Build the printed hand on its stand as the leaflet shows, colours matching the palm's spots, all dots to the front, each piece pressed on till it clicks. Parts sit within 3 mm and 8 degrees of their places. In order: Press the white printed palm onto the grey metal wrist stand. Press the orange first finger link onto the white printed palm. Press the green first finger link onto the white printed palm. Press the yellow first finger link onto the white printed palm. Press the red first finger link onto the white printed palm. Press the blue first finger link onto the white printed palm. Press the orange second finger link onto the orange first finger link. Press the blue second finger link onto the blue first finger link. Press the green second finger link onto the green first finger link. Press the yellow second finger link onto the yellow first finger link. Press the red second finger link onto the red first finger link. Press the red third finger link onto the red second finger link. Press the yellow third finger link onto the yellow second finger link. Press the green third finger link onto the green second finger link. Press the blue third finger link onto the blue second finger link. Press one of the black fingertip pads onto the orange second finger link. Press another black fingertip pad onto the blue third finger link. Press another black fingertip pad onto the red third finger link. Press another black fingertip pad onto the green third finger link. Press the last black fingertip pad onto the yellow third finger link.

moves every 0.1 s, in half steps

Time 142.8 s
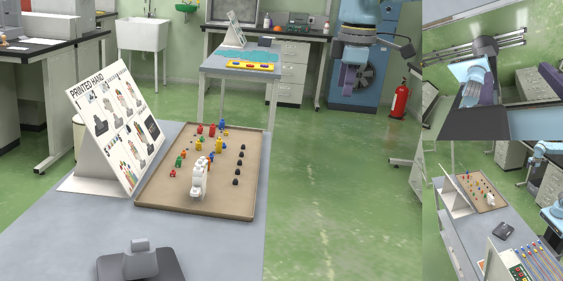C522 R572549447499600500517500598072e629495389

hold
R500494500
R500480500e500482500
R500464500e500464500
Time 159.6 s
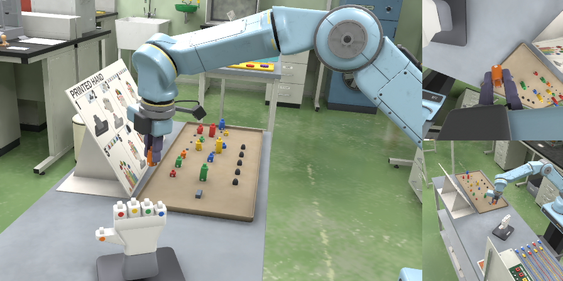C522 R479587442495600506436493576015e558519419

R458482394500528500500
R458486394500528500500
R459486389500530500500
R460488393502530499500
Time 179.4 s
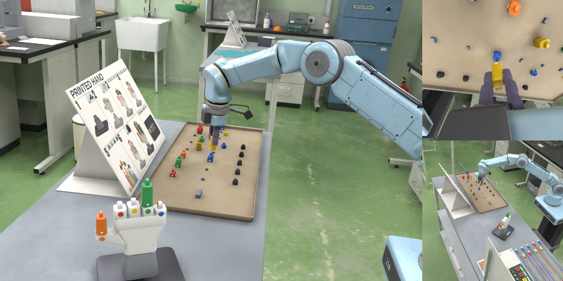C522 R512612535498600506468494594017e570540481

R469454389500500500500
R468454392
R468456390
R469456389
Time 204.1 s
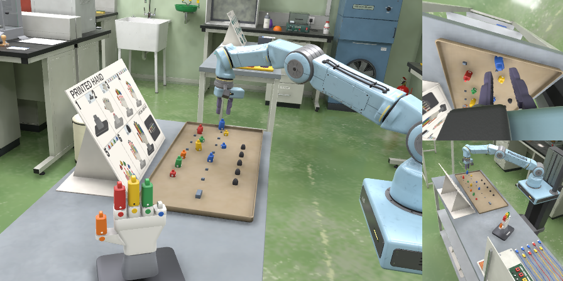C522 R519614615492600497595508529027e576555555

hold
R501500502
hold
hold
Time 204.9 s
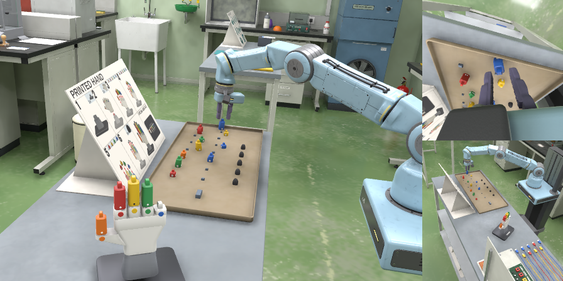C522 R519620614492600498595508529027e575555554

R498530501
R500522500
R502514499
R504506500
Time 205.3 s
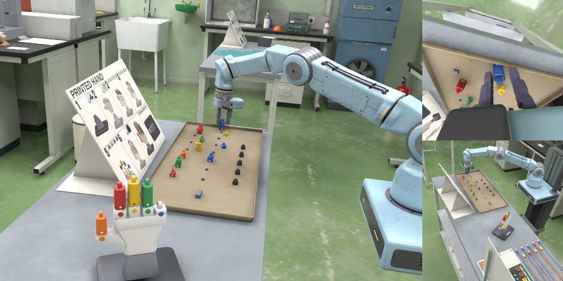C522 R519624614492600498595508529027e575557555

hold
R503500501500500500473
hold
hold
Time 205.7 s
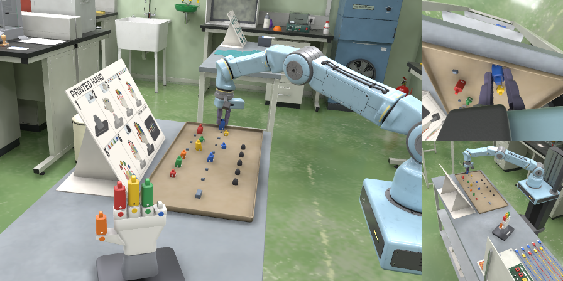C522 R520624614492600498595508529017e575556555

hold
hold
hold
R500498500
R500490500
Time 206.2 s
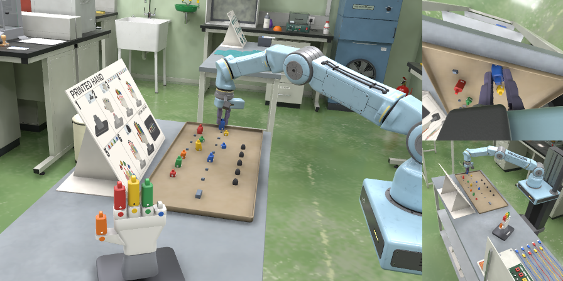C522 R520624614492600498595508529016e575556555

R498480494500502500500
R494468466500508500500
R489458433500514500500
R483448411501524497500
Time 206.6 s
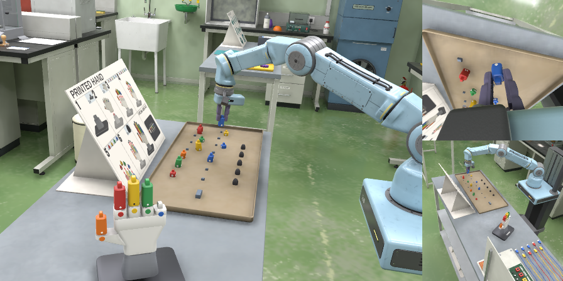C522 R518618607492600498597509524016e574546549

R482446403500534496500
R483446401499538498500
R483444401499538498500
R482442399499540498500
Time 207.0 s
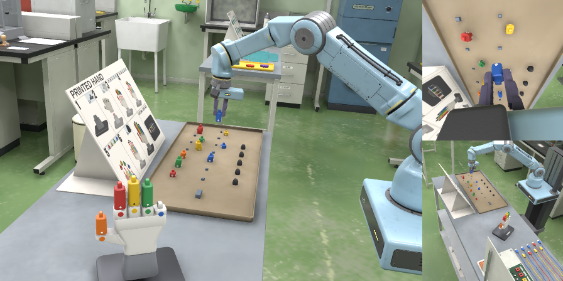C522 R515605585492600500600507496016e572529531

R481444399501542497500
R481444401501542497500
R482444397499542498500
R482446399499542498500
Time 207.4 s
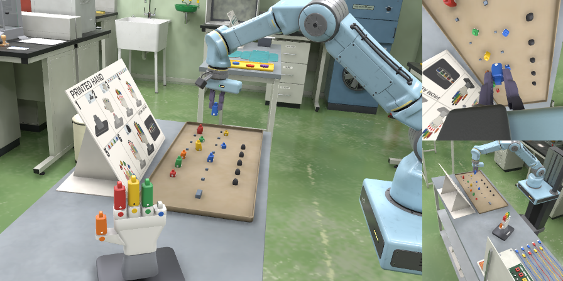C522 R511593562494600502593507464016e573518511

R481446399502542499500
R481448399502542499500
R482450397500542500500
R482452397500542500500
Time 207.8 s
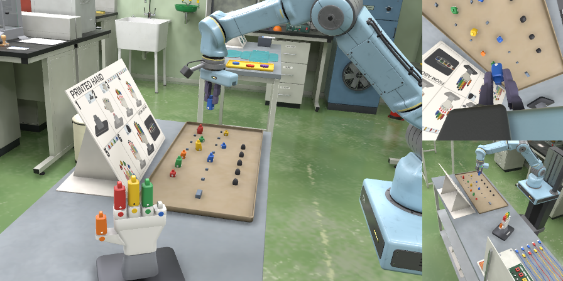C522 R507582540495600504577507436016e575512494

R480454393503544501500
R481458395503542501500
R483462394501542502500
R482470397501542502500
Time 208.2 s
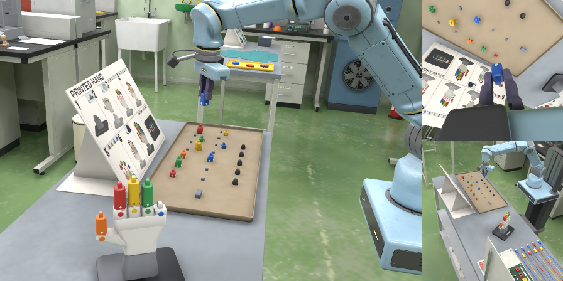C522 R502572516496600506552508415016e577510479

R482478403503538501500
R486488428503528501500
R494494455500518500500
R496498480
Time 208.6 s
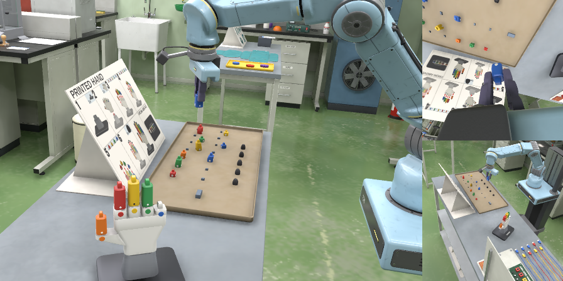C522 R500568500497600508531509405016e577511469

hold
hold
hold
B500503500
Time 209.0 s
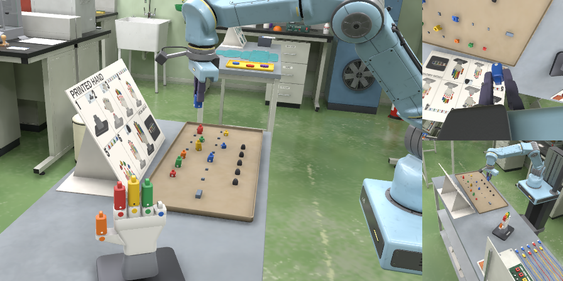C522 R499569499497600508531508405016e577512469

B500510500
R501500497 B500519500
B500529500
B499539500
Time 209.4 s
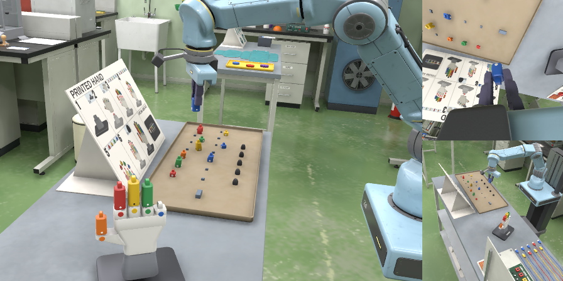C522 R498569490497600508531508405016e576512461

B499547500
B500553500
B499558500
B498562500
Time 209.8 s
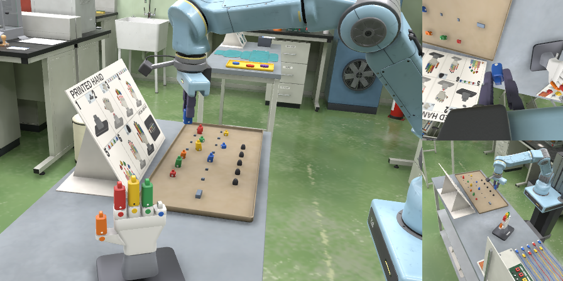C522 R494569466497600508531508405016e572512438

R501500497501500502500 B499564500
B500564500
B499564500
B498561500
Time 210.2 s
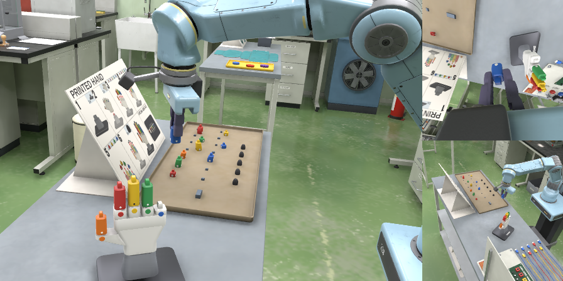C522 R489569437497600508531509405016e568511410

B499556500
B500550500
B499544500
B499535500
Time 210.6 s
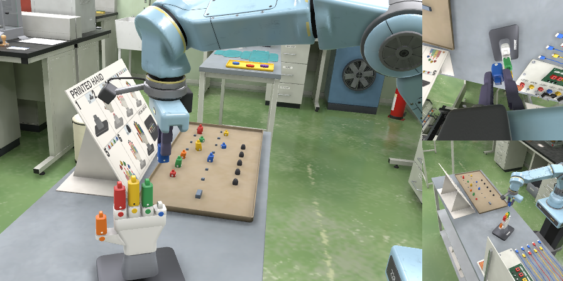C522 R486569416497600508531509405016e564511387

B500527500
B500517500
hold
hold
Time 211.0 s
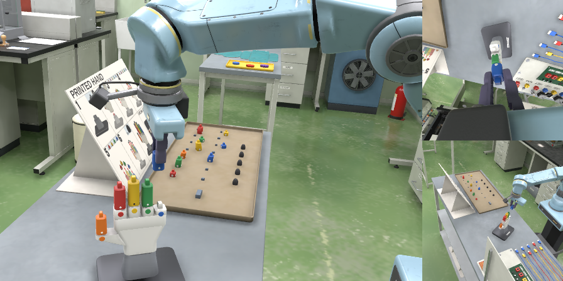C522 R485569410497600508531509405016e563511379

hold
hold
hold
hold
